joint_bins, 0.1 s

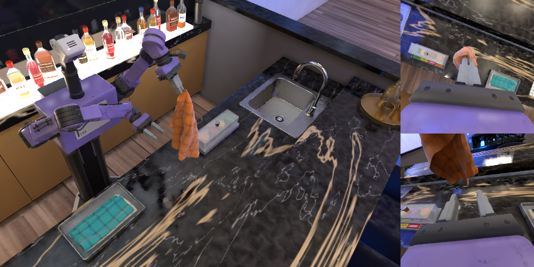R joints 134 -14 73 109 20 105 92, 426 163 238, 96 14 -24, 14 -99 0, 44. L joints 151 23 73 59 60 133 -9, 524 200 551, 51 14 -85, 18 -98 -5, 2. Torso joints 804. Base. Camera 1121 -455 1261, -40 55 -73, 75 65 8

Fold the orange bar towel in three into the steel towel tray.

128 128 128 128 128 128 128 118 128 128 128 128 128 128 128 0 128 128 128 128
